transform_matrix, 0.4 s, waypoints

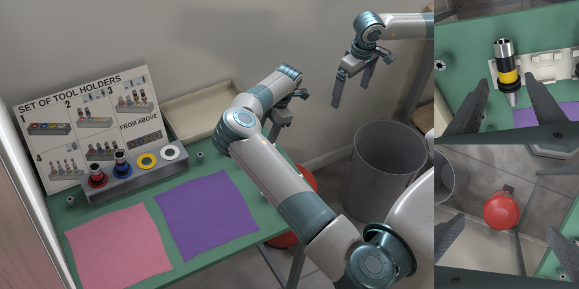R 526 -285 208, 0 0 -100, 0 100 0, 128. L 634 -19 79, 6 23 -97, -97 23 0, 57. Base. Camera -103 800 1366, 49 -42 -77, -64 -77 1
right matrix: -1.000 0.000 -0.002 0.526 0.000 1.000 0.001 -0.285 0.002 0.001 -1.000 0.208; gripper: 0.128
left matrix: -0.223 -0.973 0.058 0.634 -0.945 0.231 0.232 -0.019 -0.239 -0.003 -0.971 0.079; gripper: 0.057
base: 0.000 0.000 0.000

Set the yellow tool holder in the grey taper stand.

right matrix: -1.000 0.000 -0.002 0.526 0.000 1.000 0.002 -0.285 0.002 0.002 -1.000 0.208
left matrix: -0.232 -0.971 0.056 0.633 -0.941 0.239 0.241 -0.015 -0.247 0.003 -0.969 0.034
